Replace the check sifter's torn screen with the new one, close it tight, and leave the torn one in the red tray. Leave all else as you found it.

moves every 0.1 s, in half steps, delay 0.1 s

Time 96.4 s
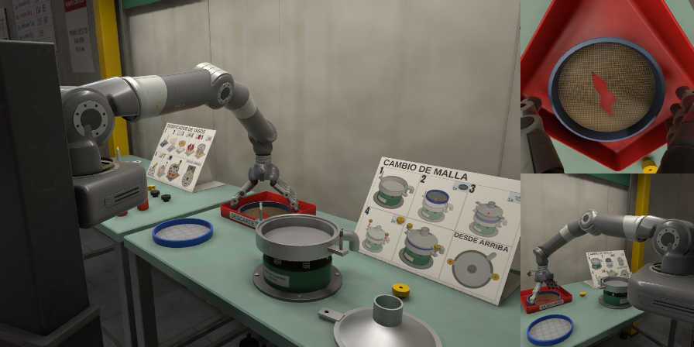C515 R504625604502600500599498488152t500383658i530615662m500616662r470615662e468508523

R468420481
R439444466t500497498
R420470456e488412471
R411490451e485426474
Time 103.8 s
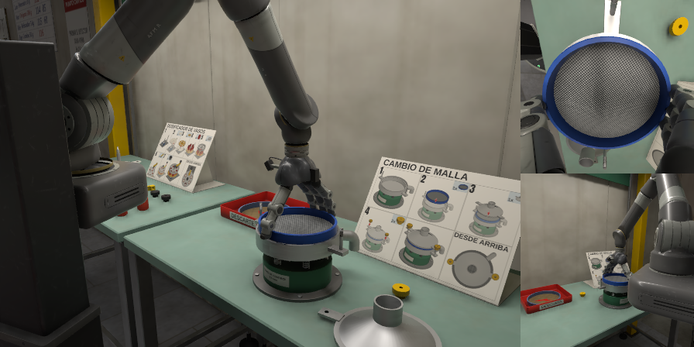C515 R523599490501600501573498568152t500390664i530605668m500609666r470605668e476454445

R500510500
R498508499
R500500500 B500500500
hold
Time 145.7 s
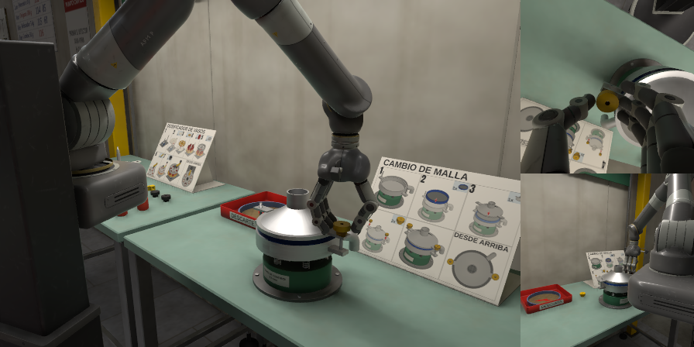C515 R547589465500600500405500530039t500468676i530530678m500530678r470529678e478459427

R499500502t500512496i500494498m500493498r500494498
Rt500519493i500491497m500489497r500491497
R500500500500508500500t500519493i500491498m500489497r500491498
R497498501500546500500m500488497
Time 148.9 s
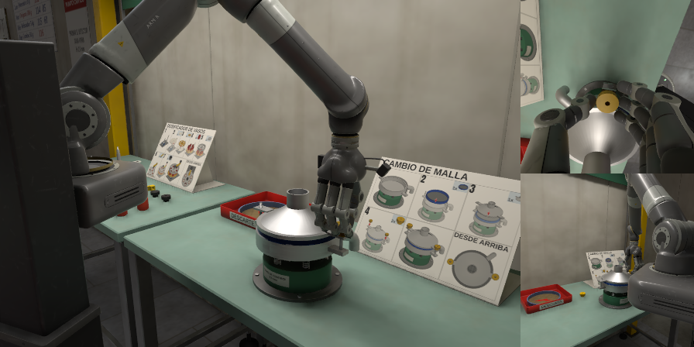C515 R547589465500600500435500424040t500468676i530526677m500531679r470526677e472456476

R500500500i500508501
Rm500502499r500506500
Ri500503500r500503500
R500498500i500502500r500502500
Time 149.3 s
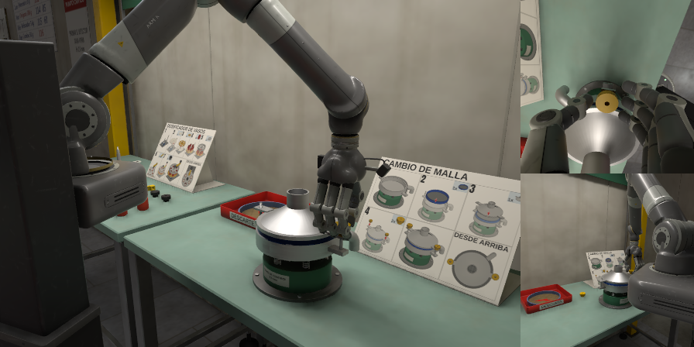C515 R547589465500600500435500424050t500462676i530534678m500536678r470534678e472456476

R500480500
R499460502500494500500
R503448524500468500500
R510446549499438502500
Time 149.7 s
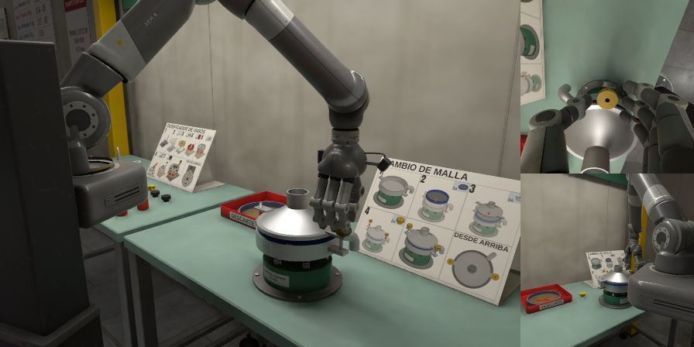C515 R547583466501600500440500420051t500462676i530535678m500536678r470535678e468452475

R517466579499422502500
R520490603500418500500
R519508613500422500500
R515516616500424500500
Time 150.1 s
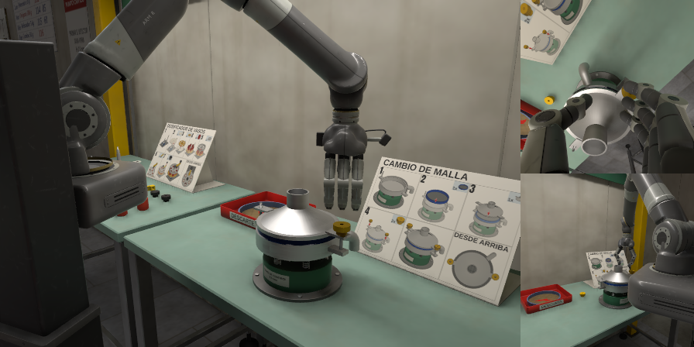C515 R550577485500600500494500400051t500462676i530535678m500536678r470535678e469454478

R505520617500424500500
R492520617500424500500e512524523
R478520615502424501500
R467518609503424499500t500501500
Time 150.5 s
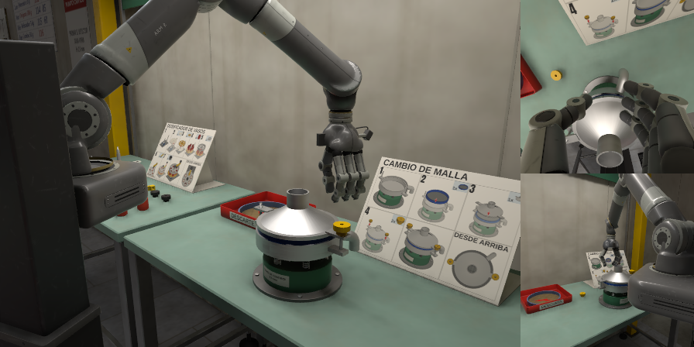C515 R550582511500600499551499414051t500462676i530535678m500536678r470535678e472460484

R454520605503424499500
R444522602502424501500
R444536591500422500500
R447554580501418498500
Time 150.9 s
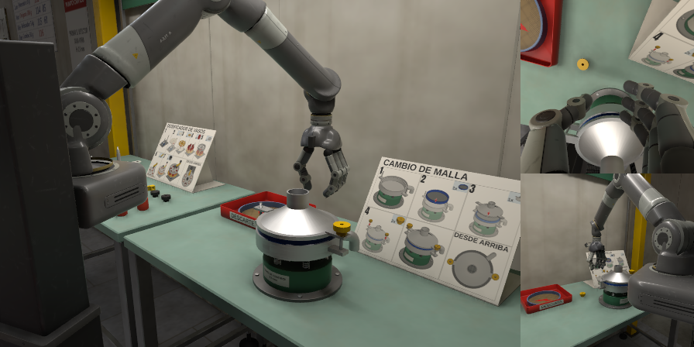C515 R540587534500600500591500458050t500462676i530536678m500536678r470535678e471463491

R457576562502416501500
R466592546502416501500
R480600529502420501500
R488598517500428500500
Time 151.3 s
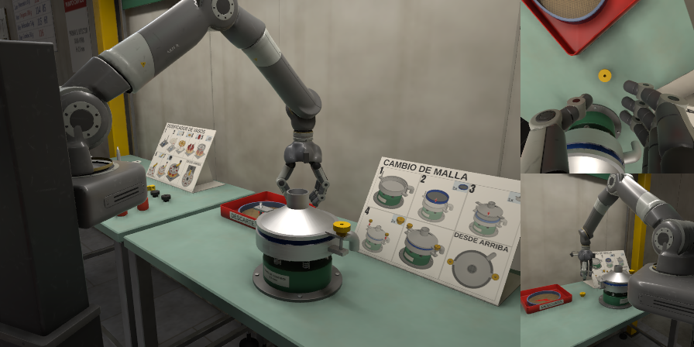C515 R531604547500600500598500522050t500462676i530535678m500536678r470535678e477474496

R496576507501448498500
R497552501503466499500
R501530498502482501500
R500516500500492500500e513514494
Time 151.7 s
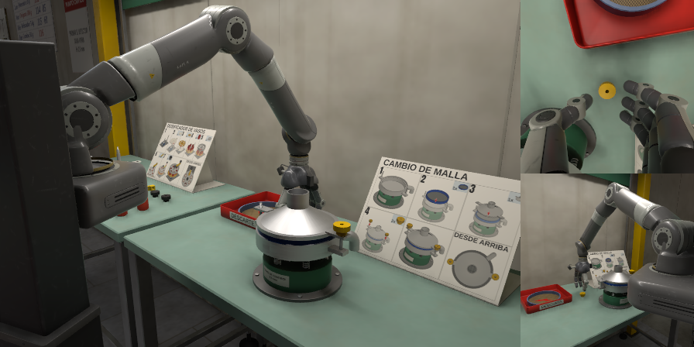C515 R530620548500600500583500555050t500462676i530535678m500536678r470535678e481482497

R499506502501496498500e506504494
Re501498498
R501498498
hold
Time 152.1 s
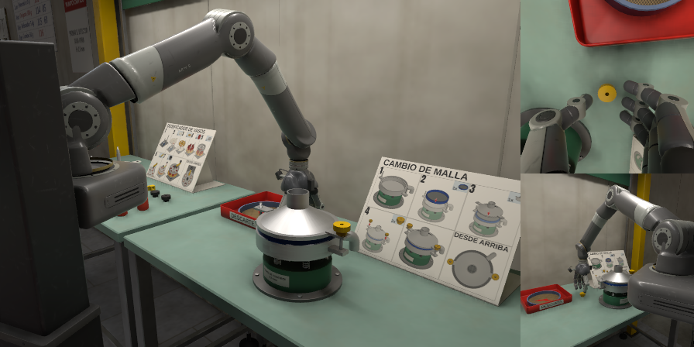C515 R530621549500600500582500558050t500462676i530536678m500536678r470535678e482482496

R500504500t500501499i500499500m500498500r500499500
R500518500t500504499i500498500m500499500
R501534498t500503500i500497500m500498500r500498500
R503540499t500510500i500490500m500491500r500490500
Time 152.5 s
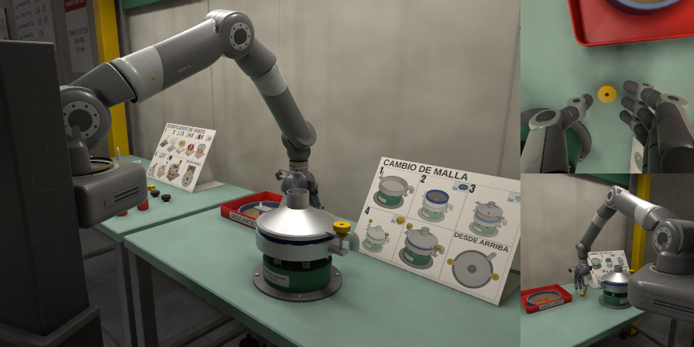C515 R530624548500600500582500558048t500464676i530534678m500535678r470535678e483485497

R500538500t500502500i500499500m500499500r500499500
R498522499t500506498i500497499m500497499r500497499
R500508500t500505500i500495500m500496500r500495500
Rt500504500i500495500m500496500r500495500
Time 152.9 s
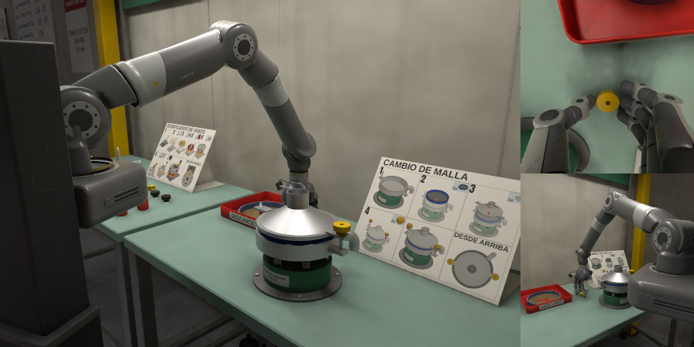C515 R530630548500600500582500558038t500470675i530530678m500531677r470530678e484489498

Rt500498501m500501501
Rt500501500i500501500m500499500r500501500
Rt500506498i500499499m500497499r500499499
R500498500t500511497i500496499m500494499r500497499
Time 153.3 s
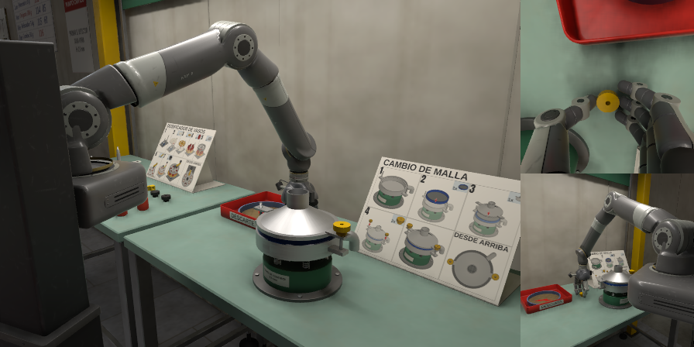C515 R530630548500600500582500558036t500471676i530526678m500530678r470527678e484489498

R500482500500496500500t500511497r500496499
R498460499500486500500i500496499m500492498r500496499
R495436494500462500500i500497499m500489497r500496499
R491422489499434502500t500508498i500497499m500488497
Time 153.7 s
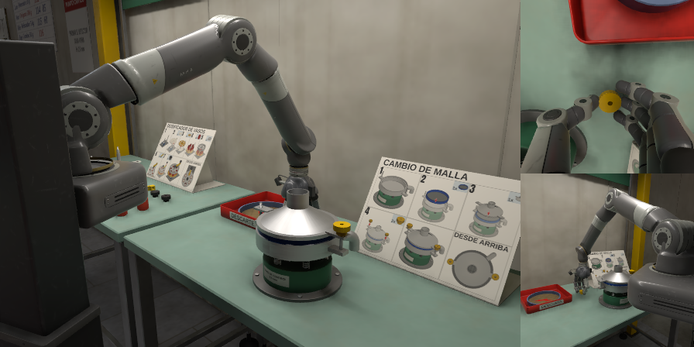C515 R530622548501600500573499569033t500475675i530521677m500532679r470522676e483483495

R485412482499416502500
R477412474499410502500
R466416462500408500500i500499500m500487497r500499500
R458420453498408499500
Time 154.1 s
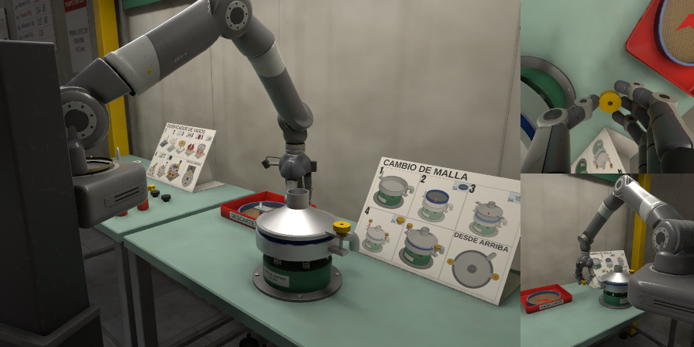C515 R525603542501600501514499599033t500475675i530520676m500532679r470521676e480468483

R454426448497408501500
R452432447497408503500
R454438448499408502500e475450427
R453442449499408502500e472456428
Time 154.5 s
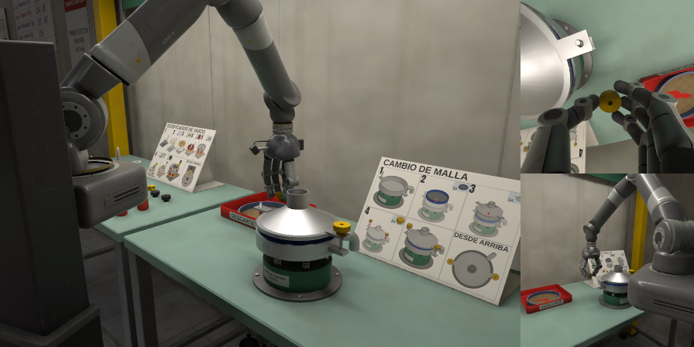C515 R514588531501600501446500584033t500475675i530519676m500532679r470520676e473454467

R455448450497408501500
R458458453497408501500
R463470459497408501500
R466482462499408502500
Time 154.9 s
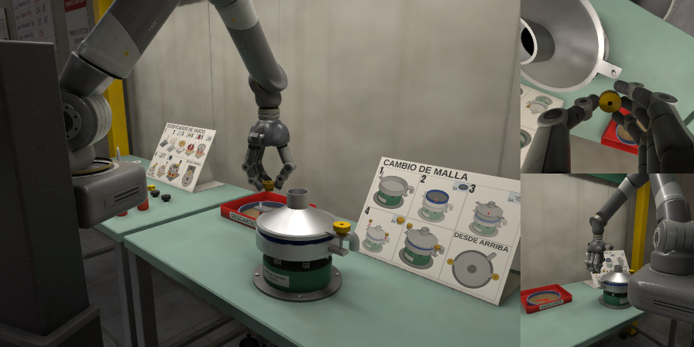C515 R505578520501600500404501528033t500475675i530519676m500532679r470520676e466446455

R472502468499412502500
R478520476497420501500
R489530488499442502500
R495532496499466502500
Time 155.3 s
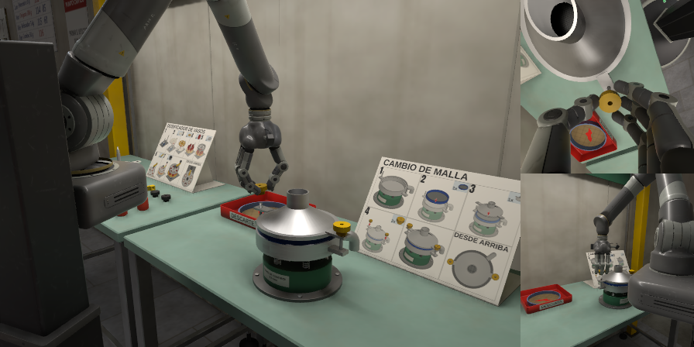C515 R501581515500600500405500470033t500475675i530519676m500532679r470520676e467446449

R498520499499486502500
hold
R500500500500500500500t500507499
hold
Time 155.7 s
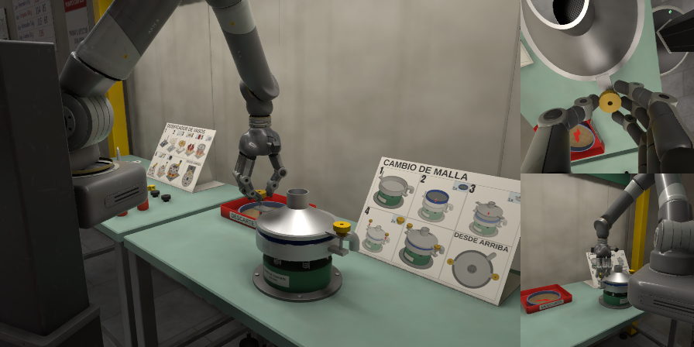C515 R500584515500600500407500464033t500475675i530519676m500531679r470520676e469448449

Rt500507498
R502504501t500507498m500489498
R504508499t500505498i500501501m500490498r500501501
R504510499t500504499m500491498
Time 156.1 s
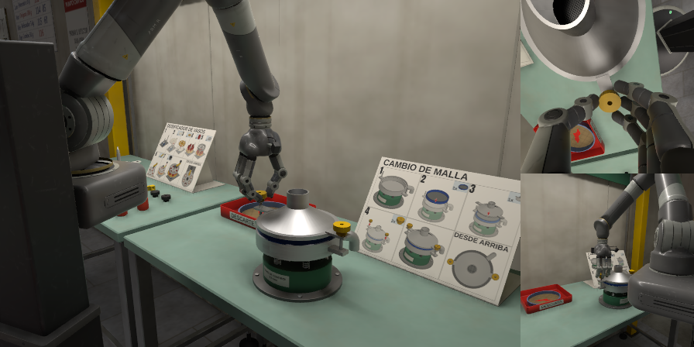C515 R501585515500600500407500464033t500475676i530519676m500531679r470520676e470449449

R502510501t500503499i500502501r500501501e509508499
R499510502t500502499r500501500e509506499
R500510500m500492498r500501500e506504502
R500510500i500501500e505504504
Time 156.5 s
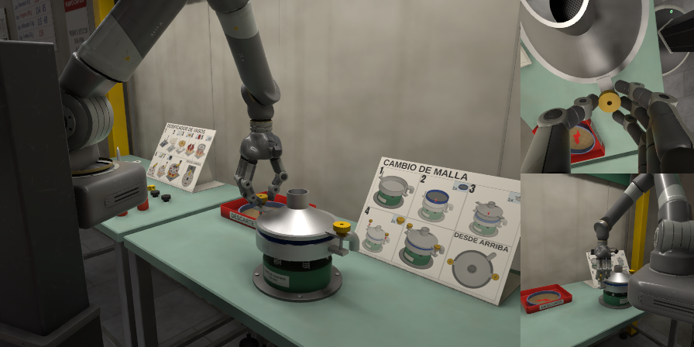C515 R501587515499600500407499464034t500473676i530521677m500531679r470521677e472450450

R500508500m500491498e504504501
Rt500506499i500499500m500490498r500499500e502502501
Rt500508498
Ri500498500m500489498r500498500
R500502500501502498500t500507498m500491498r500499500
R500502500501532498500t500505499i500501500
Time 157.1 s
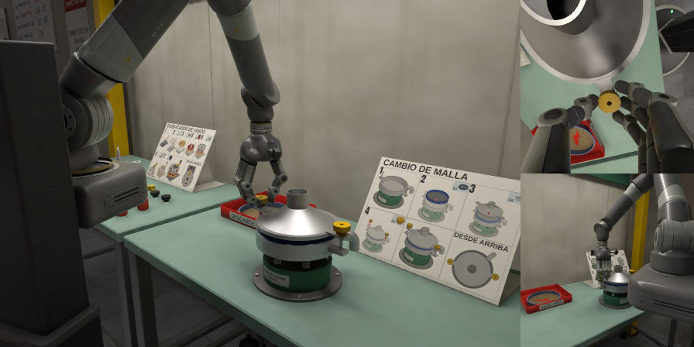C515 R501588515500600500407500464033t500474676i530520677m500531678r470520677e472450450

R501502498500576500500t500504499m500492498r500501500
R500502500500600500500t500502499r500502500
R500502500500606500500i500501500m500493498
R500502500500608500500t500503499
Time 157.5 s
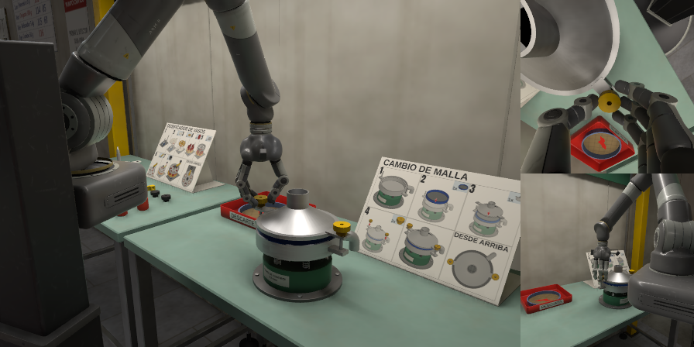C515 R501588515500600500402500521034t500473676i530521677m500530678r470521677e468447455

R499502502500610500500t500506498m500491498r500499500e483490526
R499502502500612500500t500509497i500498499m500490498r500498499
R499502502500612500500t500512496i500496499m500489498r500496499
R499500504500612500500
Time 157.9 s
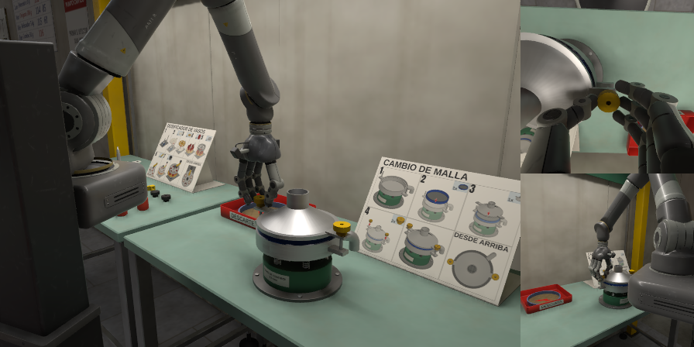C515 R501588514500600500450500587033t500473676i530521677m500530678r470521677e464445461

R501500504500612500500t500512497
R501500504500612500500
R501500504500612500500t500511497i500501500m500490498r500501500
R503500505501612498500t500509497m500492498
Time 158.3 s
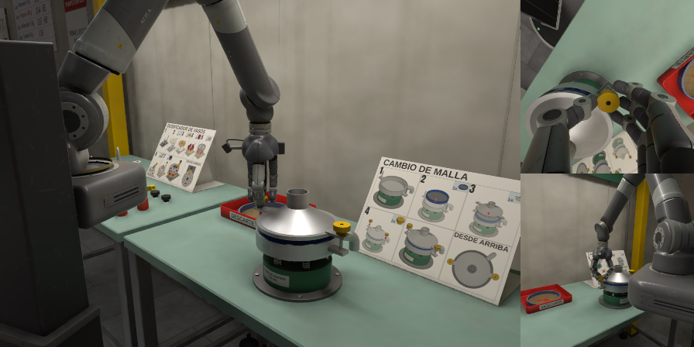C515 R500588514500600500533500594033t500473676i530518676m500529678r470518676e459443467

R503500505501612498500t500508498i500502501r500502501e484496524
R503500503500612500500i500502501m500493499r500502501
R503500503500612500500m500493498
R503500503500612500500
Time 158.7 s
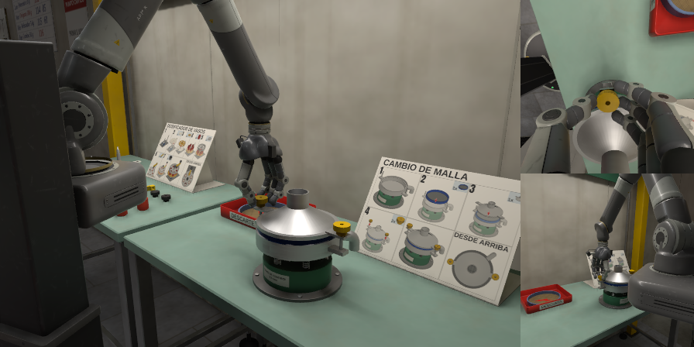C515 R500588514500600500593500537034t500472676i530520677m500528678r470520677e455442473

R503500503501614498500
R504500501501616498500t500508498m500494499
R504500501500616500500
R502500501500618500500t500507498m500495499
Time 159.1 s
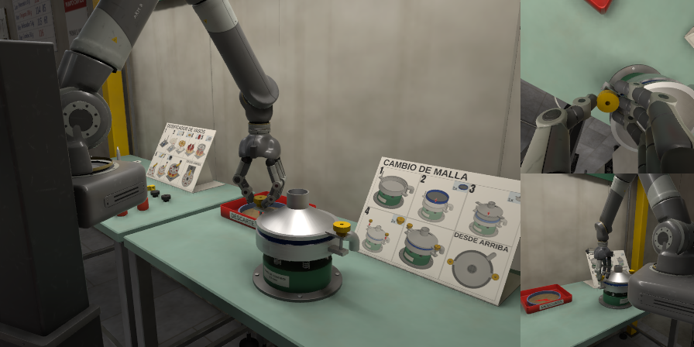C515 R500588515500600500588500453034t500472676i530520677m500529678r470521677e450442479

R502500501498618499500t500503499m500497499e479502525
R503500499498618499500t500499500m500500499
R503500499500618500500t500498500i500502500m500501500r500502500
R501500498501614498500t500497500i500504500m500503500r500504500
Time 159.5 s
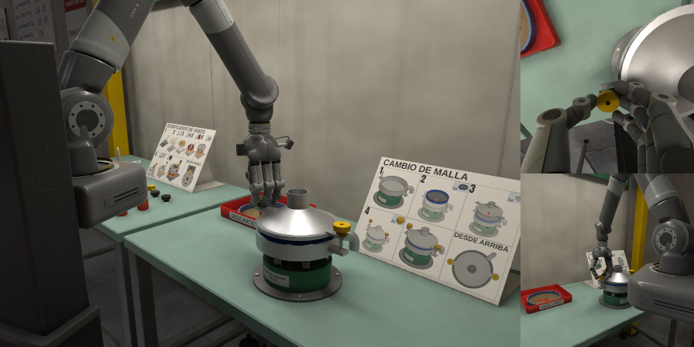C515 R500588515499600500517500402036t500470676i530520677m500529678r470521677e446442485

R501500498498544499500t500496500i500505500m500504500r500505500
R498500499500450500500t500493500i500511501m500507500r500510501
R500500500500396500500i500510501m500504500r500509501
R501500498500384500500t500497500m500501500r500508501
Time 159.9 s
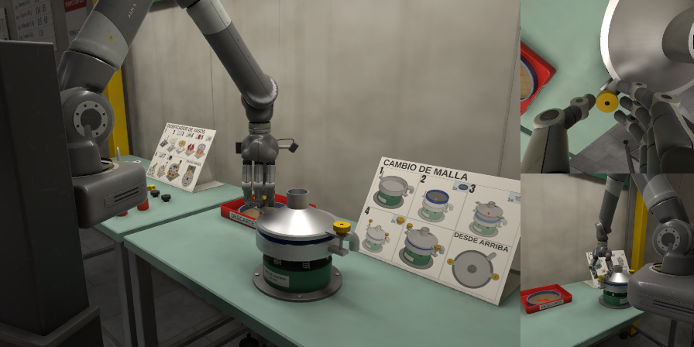C515 R500588515500600500511500401046t500465677i530528678m500534678r470528678e446442484

R500500500500382500500t500499499i500504500
R500500500500384500500e525498466
R500500500500384500500
R500500500500384500500i500501500
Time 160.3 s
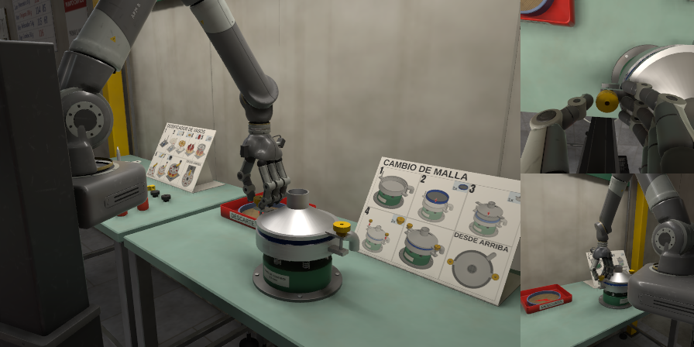C515 R500588515500600500585499447048t500463676i530533678m500535678r470534678e451442478

R499500502500386500500
R500500500499388502500
R501500498499390502500
R501500498502390501500
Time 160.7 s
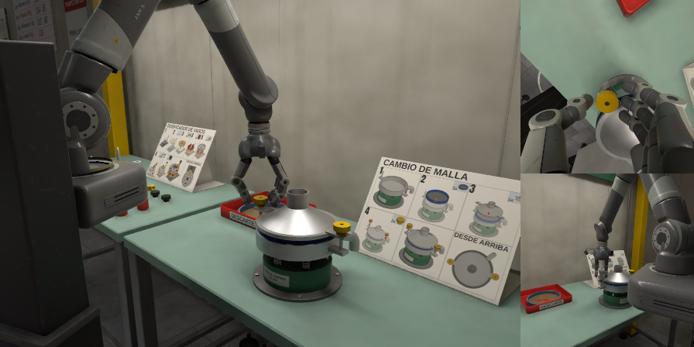C515 R500588515500600499595500532048t500463676i530534678m500535678r470534678e455442472

R498500499500390500500
R500500500500390500500
R502500501499390502500e525508468
R500500500500390500500
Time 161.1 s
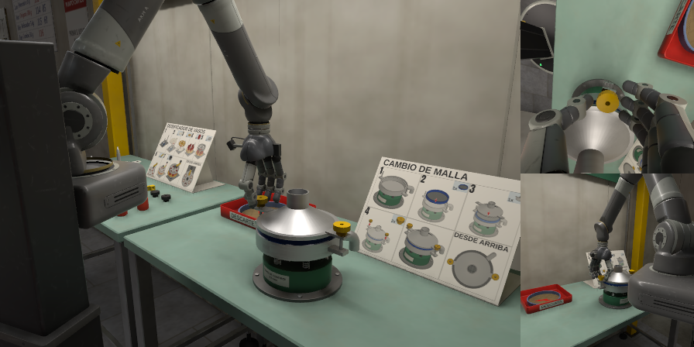C515 R500588515500600500538500592048t500463676i530534678m500535678r470534678e459443466

R500500500500390500500
R500500500500390500500
R500500500500390500500
R500500500500390500500
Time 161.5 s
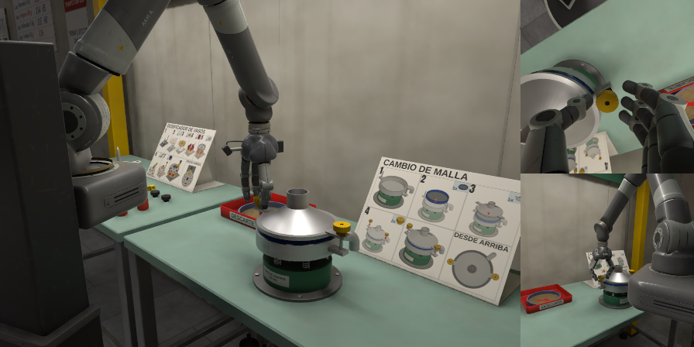C515 R500588515500600500455500589048t500463676i530534678m500535678r470534678e464445460

R500500500500390500500e527514469
R500500500500392500500
R500500500500394500500t500503500i500497500m500496500r500496500
R500500500500396500500t500505500i500495500m500495500r500495500
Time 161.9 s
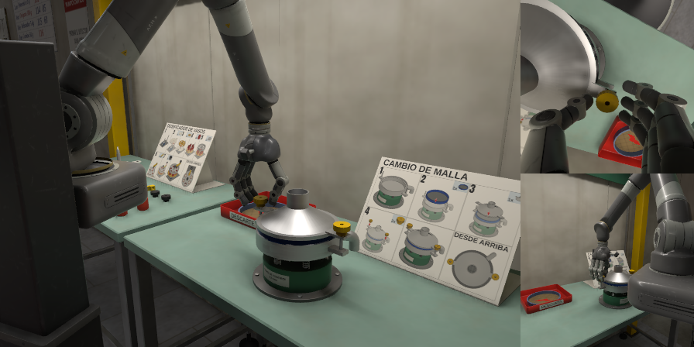C515 R500588515500600500403500526048t500463676i530534678m500534678r470534678e469448453

R500502500500398500500m500495500r500495500e526520471
R500500500500428500500t500505500i500495500m500495500r500495500
R500500500500470500500t500505500i500495500m500495500r500496500e511510487
Rt500502500i500499500m500499500r500499500
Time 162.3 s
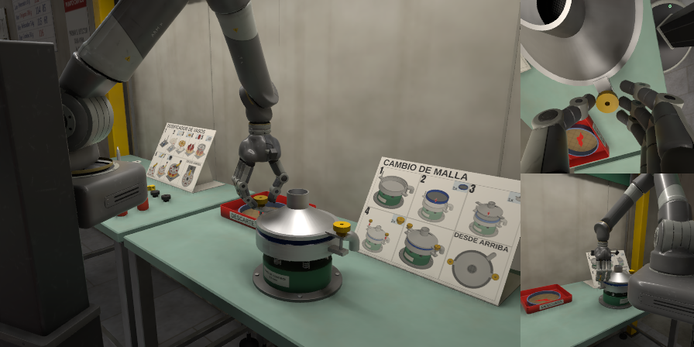C515 R500588515500600500407500464038t500468676i530528678m500529678r470528678e473451448

Rt500507498i500497499m500496499r500497499
R500500500500502500500t500515495i500494498m500492498r500493498
R500500500500534500500t500520493i500491497m500489496r500490497e484486524
R498500499500578500500t500517494i500493498
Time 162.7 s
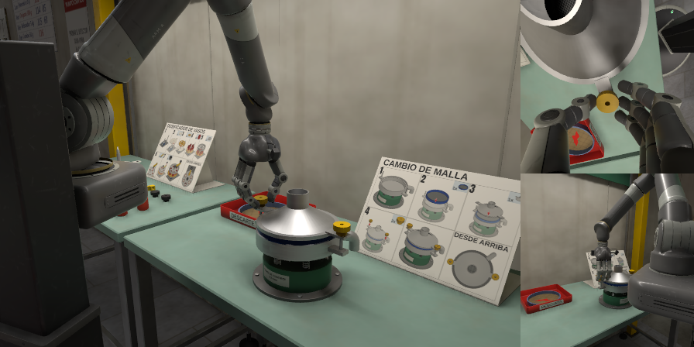C515 R500588515500600500406500467033t500472675i530524677m500529678r470523677e472450450

R496498499500600500500t500516495i500494499m500486497r500494499
R496498499500606500500t500513496i500498500m500486497r500498500
R496500501500608500500t500509498i500501501m500489498r500501501
R495500503500612500500t500506498i500503501m500490498r500503501
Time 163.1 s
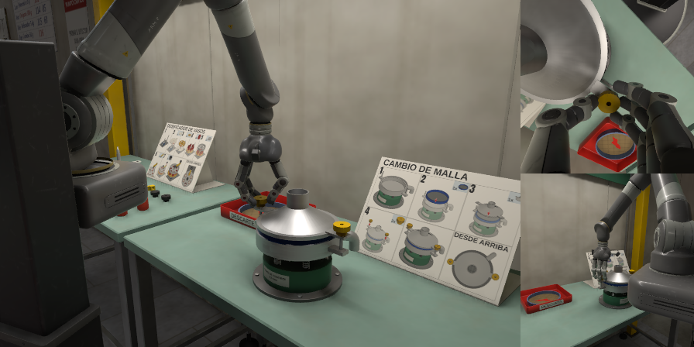C515 R501588514500600500408500540033t500474675i530517675m500530678r470516676e467446457

R497498503500612500500t500503500i500505502m500493499r500505502
R497500501500612500500t500502500i500505502m500494499r500505502
R499500502500612500500t500501500i500504501m500495499r500504501
R499500502500612500500i500503500r500503500
